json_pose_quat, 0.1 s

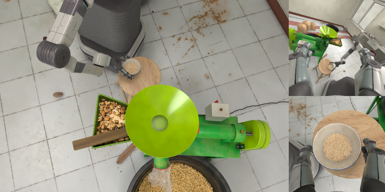R 340 -313 503, 58 41 -71, 58 -82 0, 126, tips 0 -75 146, 12 74 147, -12 74 147. L 487 30 1236, 13 -94 -30, -89 -24 38, 126, tips 0 75 145, 12 -74 147, -12 -74 147. Camera 646 -827 1817, -10 28 -96, 89 45 4
{"right": {"position": [0.340, -0.313, 0.503], "rotation": [0.118, -0.881, -0.279, -0.364], "gripper": 0.126, "thumb": [0.000, -0.075, 0.146], "index": [0.012, 0.074, 0.147], "middle": [-0.012, 0.074, 0.147]}, "left": {"position": [0.487, 0.030, 1.236], "rotation": [0.472, 0.704, -0.395, 0.354], "gripper": 0.126, "thumb": [0.000, 0.075, 0.145], "index": [0.012, -0.074, 0.147], "middle": [-0.012, -0.074, 0.147]}}

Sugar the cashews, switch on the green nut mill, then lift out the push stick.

{"right": {"position": [0.344, -0.310, 0.498], "rotation": [0.117, -0.881, -0.279, -0.364]}}
